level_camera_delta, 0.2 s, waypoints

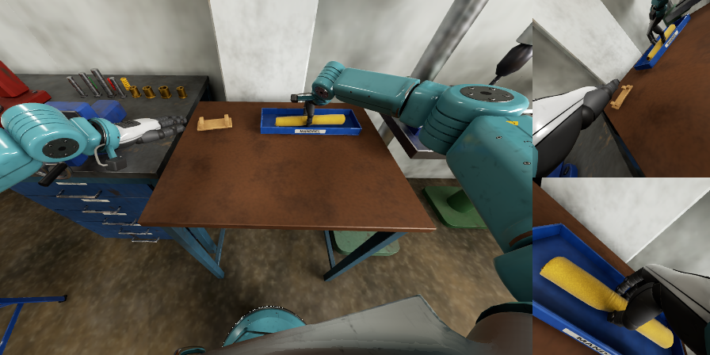R 160 388 598, 1 100 6, 10 -6 99, 22, tips 14 25 125, 25 60 126, 3 63 126. L -272 334 360, 8 97 23, -34 25 -91, 29, tips 55 -104 74, 27 -143 97, 5 -153 102. Base. Camera 1269, 0 78 63, 100 0 0

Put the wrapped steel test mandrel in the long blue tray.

R500501498499500500486t504534487i496480491m501488494 L500500501500500500500t500500500i500500500m500500500 B500500500
